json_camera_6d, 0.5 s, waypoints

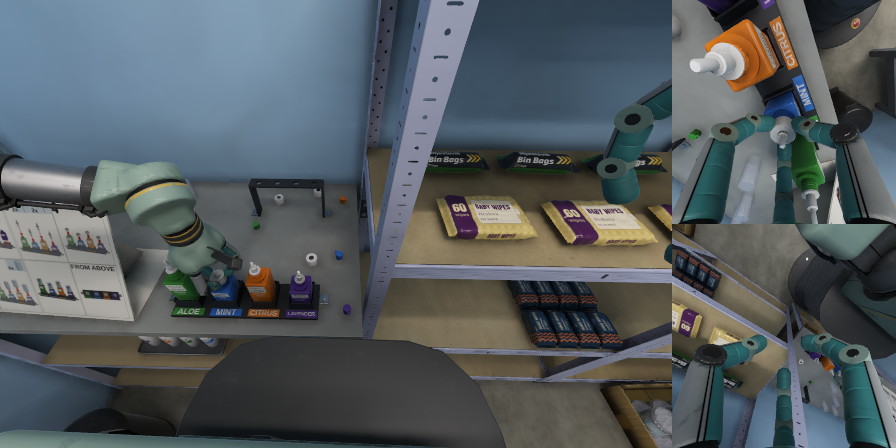R 227 -7 174, 0 65 76, -100 4 -3, 45, tips 0 -31 147, 26 15 146, -26 15 146. L -246 108 550, 0 63 78, 7 78 -63, 24, tips 0 18 146, 17 -10 146, -18 -10 145. Base. Camera 1442, 0 -65 -76
{"right": {"position": [0.227, -0.007, 0.174], "rotation": [0.045, 0.761, -0.648, -0.999, 0.037, -0.026], "gripper": 0.045, "thumb": [0.000, -0.031, 0.147], "index": [0.026, 0.015, 0.146], "middle": [-0.026, 0.015, 0.146]}, "left": {"position": [-0.246, 0.108, 0.550], "rotation": [0.997, -0.056, 0.045, 0.071, 0.775, -0.628], "gripper": 0.024, "thumb": [0.000, 0.018, 0.146], "index": [0.017, -0.010, 0.146], "middle": [-0.018, -0.010, 0.145]}, "base": [0.000, 0.000, 0.000]}

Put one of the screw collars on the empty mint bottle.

{"right": {"position": [0.227, -0.006, 0.174], "rotation": [0.045, 0.760, -0.648, -0.999, 0.036, -0.027], "gripper": 0.045, "thumb": [0.000, -0.031, 0.147], "index": [0.026, 0.016, 0.147], "middle": [-0.026, 0.016, 0.147]}, "left": {"position": [-0.247, 0.109, 0.551], "rotation": [0.834, 0.418, -0.360, -0.552, 0.644, -0.531], "gripper": 0.027, "thumb": [0.000, 0.020, 0.146], "index": [0.019, -0.012, 0.146], "middle": [-0.020, -0.011, 0.146]}, "base": [0.000, 0.000, 0.000]}
